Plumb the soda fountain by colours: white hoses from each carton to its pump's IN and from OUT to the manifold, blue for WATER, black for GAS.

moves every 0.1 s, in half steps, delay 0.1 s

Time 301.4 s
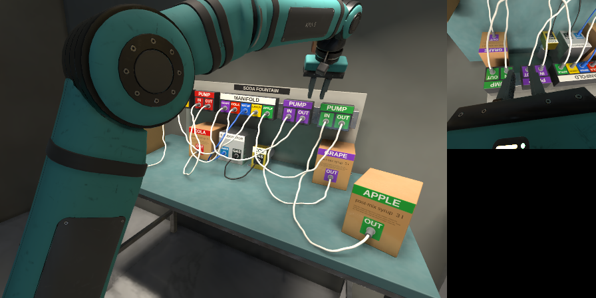C518 R577513441512586550403500523026

hold
hold
hold
hold
hold
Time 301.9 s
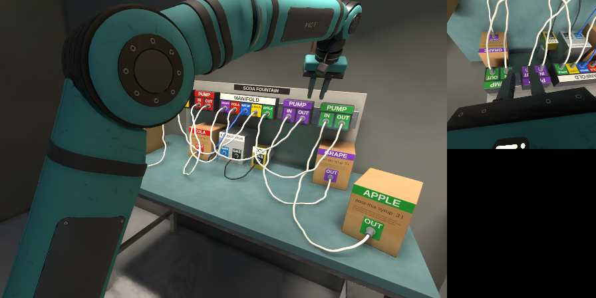C518 R577514442512586550403500523026

done
